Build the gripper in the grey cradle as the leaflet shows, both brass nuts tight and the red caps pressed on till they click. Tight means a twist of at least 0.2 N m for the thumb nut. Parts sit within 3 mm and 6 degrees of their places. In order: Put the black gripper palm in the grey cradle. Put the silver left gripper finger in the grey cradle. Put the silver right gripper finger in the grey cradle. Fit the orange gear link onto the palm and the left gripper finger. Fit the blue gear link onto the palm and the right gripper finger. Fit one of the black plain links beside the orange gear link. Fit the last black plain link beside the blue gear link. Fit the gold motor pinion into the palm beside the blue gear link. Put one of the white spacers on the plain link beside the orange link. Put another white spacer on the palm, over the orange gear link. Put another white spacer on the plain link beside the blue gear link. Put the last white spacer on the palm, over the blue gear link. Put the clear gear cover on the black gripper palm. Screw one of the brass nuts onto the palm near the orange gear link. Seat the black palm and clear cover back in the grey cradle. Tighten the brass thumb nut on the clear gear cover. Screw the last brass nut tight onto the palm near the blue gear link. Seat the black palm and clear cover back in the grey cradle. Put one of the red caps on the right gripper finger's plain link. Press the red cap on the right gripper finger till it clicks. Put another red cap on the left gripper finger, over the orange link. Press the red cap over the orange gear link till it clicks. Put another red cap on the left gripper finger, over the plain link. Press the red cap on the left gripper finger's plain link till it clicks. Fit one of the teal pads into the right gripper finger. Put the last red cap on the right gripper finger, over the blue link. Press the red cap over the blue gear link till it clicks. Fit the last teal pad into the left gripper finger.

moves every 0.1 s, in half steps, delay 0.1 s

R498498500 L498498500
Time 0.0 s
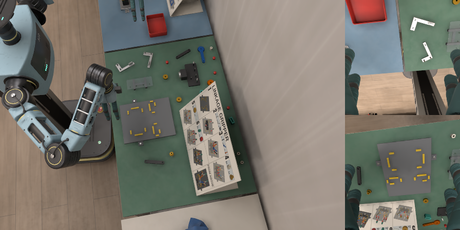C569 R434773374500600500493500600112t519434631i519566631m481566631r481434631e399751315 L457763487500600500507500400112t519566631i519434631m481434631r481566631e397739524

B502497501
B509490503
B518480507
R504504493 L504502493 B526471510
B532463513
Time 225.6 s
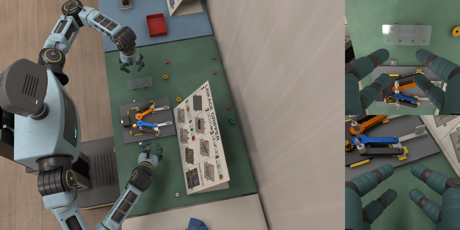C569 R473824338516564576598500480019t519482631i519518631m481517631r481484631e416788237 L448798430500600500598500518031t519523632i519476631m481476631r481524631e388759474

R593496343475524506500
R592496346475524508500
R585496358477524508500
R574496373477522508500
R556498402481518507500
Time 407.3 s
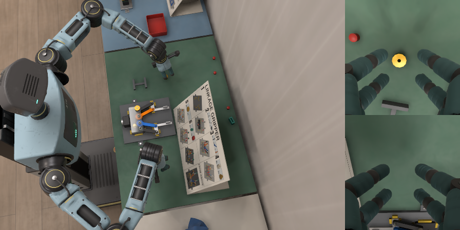C569 R477816317501600498401500483030t518477631i519523631m481523631r481477631e448761247 L487825439517598506537500407034t519525631i519475631m481474631r481526631e410750466

hold
L500502500
hold
hold
L498508500502486500500
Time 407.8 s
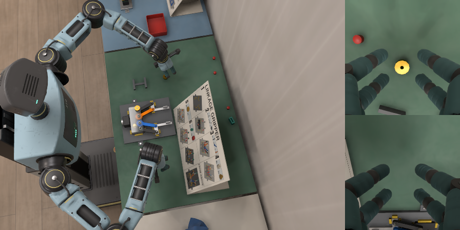C569 R476816317501600498401500483030t518477631i519523631m481523631r481477631e448761247 L488827442517598509547500412034t519525631i519475631m481474631r481526631e411750466

L496518501502472500500
L495532503500460500500
L493540504500458500500
L494542501500468500500
L496540501
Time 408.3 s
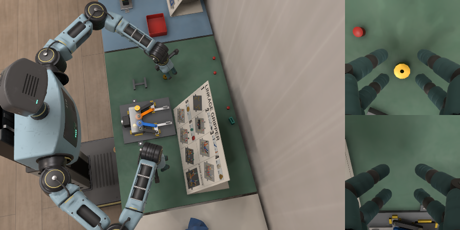C569 R476816317501600498401500483030t518477631i519523631m481523631r481477631e448761247 L488832443515598512564500423034t519525631i519475631m481474631r481526631e413752465

L496532501
L496526499
L498518499
L498512499
hold
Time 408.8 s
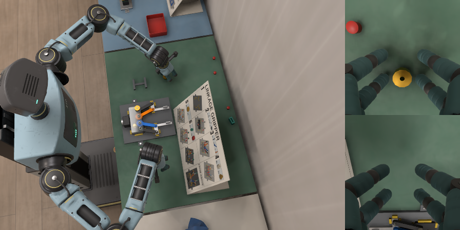C569 R476816317501600498401500483030t518477631i519523631m481523631r481477631e448761247 L487838443514598513568500426034t519525631i519475631m481474631r481526631e414755463

L498502500
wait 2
R498498500 L498502500t500495500i500505500m500506500r500494500
Lt500490500m500510500r500490500
L498504500t500496500i500505500m500505500r500495500
Lt500496500i500505500m500505500r500495500
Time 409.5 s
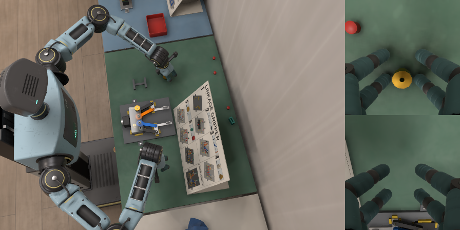C569 R476816317501600498401500483030t518477631i519523631m481523631r481477631e448761247 L487838443514598513568500426030t519523631i519477631m481476631r481524631e414755463

Lt500497500i500505500m500504500r500496500
Lt500499499i500502499m500503499r500497499
Lt500498499i500503498m500505498r500495498
hold
Lt500498500i500503500m500506499r500494499
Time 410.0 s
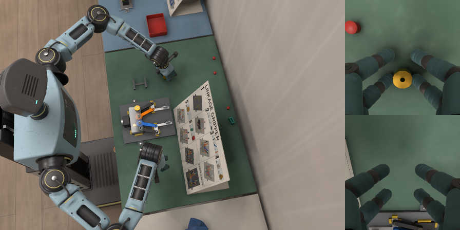C569 R476815317501600498401500483030t518477631i519523631m481523631r481477631e448761247 L487838443514598513568500426018t519517630i519483630m481481631r481519631e414755463

Lt500498500i500502500m500506499r500494499
hold
L496502501
L496492501
L495478497502498500500
L490452484502488500500
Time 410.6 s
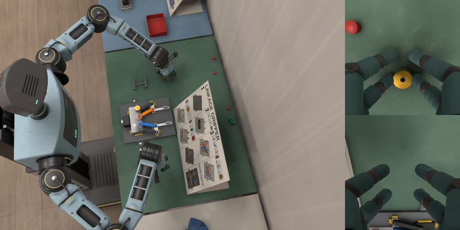C569 R476816317501600498401500483030t518477631i519523631m481523631r481477631e448761247 L487838443514598513568500426012t519514630i519486630m481482631r481519631e414755463

L483426465500472500500
L470416435500450500500e509466496
L457418408500430500500e521466485
L444438380500414500500e537474473
L435460361500406502500e550486461
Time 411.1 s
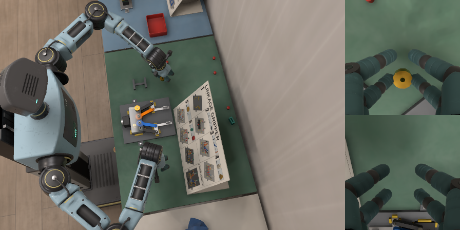C569 R476815318501600498401500483030t518477631i519523631m481523631r481477631e448761247 L482825432510598516585500448012t519514630i519486630m481482631r481519631e414750464

L429478351500402502500e561496448
L425488345500400502500e569502436
L425494343500400502500
L423498344500400502500
L423498344499400502500
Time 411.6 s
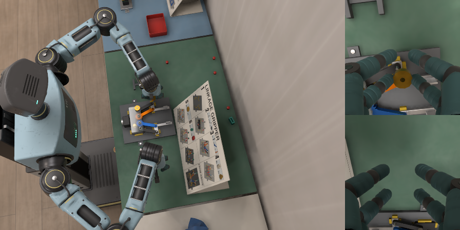C569 R476815317501600498401500483030t518477631i519523631m481523631r481477631e448761247 L470821406499598520600500505012t519514630i519486630m481482631r481519631e425749454

L425500345498400500500
L430500358498404500500
L439500377498410500500
L452504407499426502500
L465508434499446502500
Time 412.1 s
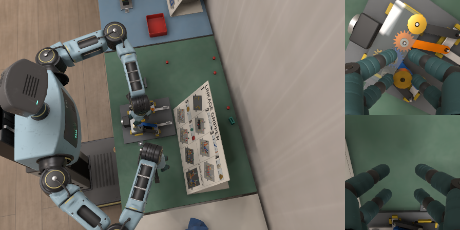C569 R476815317501600498401500483030t518477631i519523631m481523631r481477631e448761247 L456821375487598514572499569012t519514630i519486630m481482631r481519631e436752439

L478508462498468500500
L487504481498484500500
hold
hold
hold
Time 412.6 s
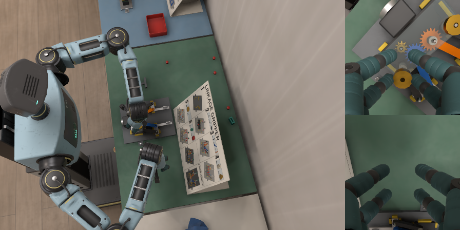C569 R476815317501600498401500483030t518477631i519523631m481523631r481477631e448761247 L452822369484598511557500582012t519514630i519486630m481482631r481519631e438755434

hold
L499502502
L499506502500500502500
L499508502
L499510502
L499508502
L498508500
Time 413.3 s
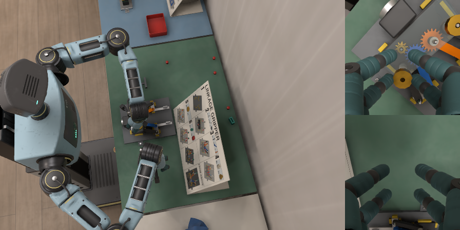C569 R476816317501600498401500483030t518477631i519523631m481523631r481477631e448761247 L452823369483598511557501582012t519514630i519486630m481482631r481519631e438755434

hold
hold
hold
hold
hold
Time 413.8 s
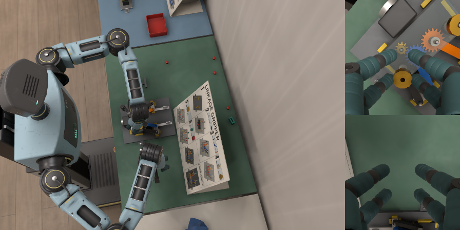C569 R476816317501600498401500483030t518477631i519523631m481523631r481477631e448761247 L452825369483598511557501582012t519514630i519486630m481482631r481519631e438756434

L499502502
L499506502498500499500
L499508502
L497508503
hold
L498504500
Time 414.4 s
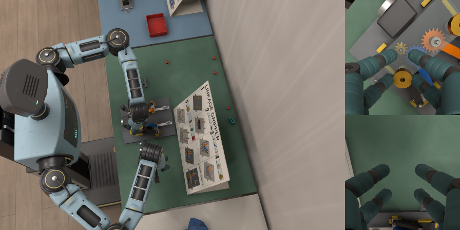C569 R476816317501600498401500483030t518477631i519523631m481523631r481477631e448761247 L452826369483598511557501582012t519514630i519486630m481482631r481519631e438756434

hold
L498500500
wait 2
L499500502502518500500t500497499i500505498m500510497r500490497
L501500504501538498500t500494497i500510496m500516494r500484494
L504500507501566498500t500493497i500511495m500517493r500483493
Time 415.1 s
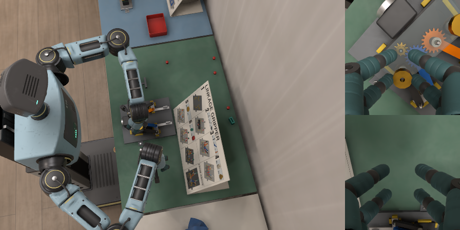C569 R476816317501600498401500483030t518477631i519523631m481523631r481477631e448761247 L452826369484598511559501581011t519514630i519487629m481482631r481518631e438757434

L506500509500588498500i500508497
L510500508500602498500t500499500i500503499m500516494r500484494
L510500506500608500500i500501500m500515494r500485494
L511500503500610500500i500500501m500514495r500486495e504476493
L513500503500612500500t500507503i500490504m500502500r500498500e503476495
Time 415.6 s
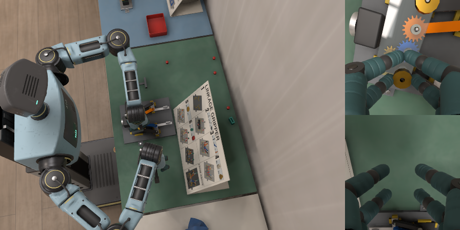C569 R476815317501600498401500483030t518477631i519523631m481523631r481477631e448761247 L454826370492598517590500543000t519509628i519495626m481483631r481517631e439755433

L513500501500612500500i500490504
L512500499501612498500m500503500r500497500
L511500495500612498500t500502501i500496502m500505500r500496500
L509500496500612500500
L509500494500612500500m500506499r500495499
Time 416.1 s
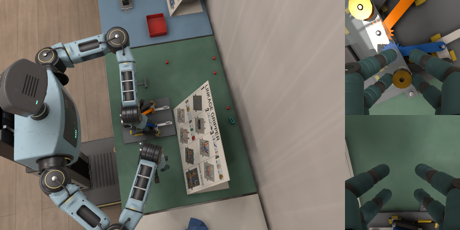C569 R476816317501600498401500483030t518477631i519523631m481523631r481477631e448761247 L457826370506598518595500469013t519515631i519486630m481481632r481518631e439750432

L508500492500612500500m500507498r500495499
L506500490500614498500m500507498r500494499
L505500488500614498500m500508498
L503500489500612498500
L501500487500612500500m500509497r500493498e492484516
